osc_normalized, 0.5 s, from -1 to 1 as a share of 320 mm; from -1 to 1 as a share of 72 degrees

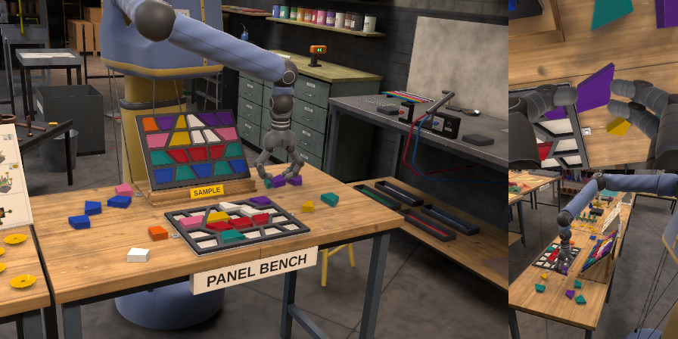R 780 -89 73, 1 2 -100, 43 90 2, 39, tips 0 -31 159, 15 30 160, -15 30 161. Base. Camera 1917 -1291 693, -68 65 -34, 68 74 6

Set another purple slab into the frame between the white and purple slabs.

[0.014, -0.241, -0.002, -0.005, 0.002, 0.652, 0.68, 0.000, 0.000, 0.000, 0.000, 0.000, 0.000, 0.000, 0.000, 0.000, 0.000, 0.000, 0.000]
